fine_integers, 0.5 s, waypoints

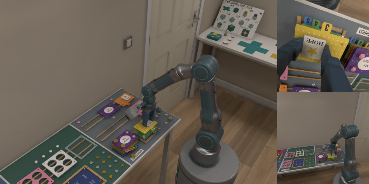R 414 -67 882, 4 8 -100, 35 93 9, 49. Base. Camera 90 1227 2148, 22 -76 -61, -95 -31 4
41392,-6736,88215,5630,30665,1357,4877,0,0,0

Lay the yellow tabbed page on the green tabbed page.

41370,-6750,87909,5627,30654,1350,4570,-3,-25,-1
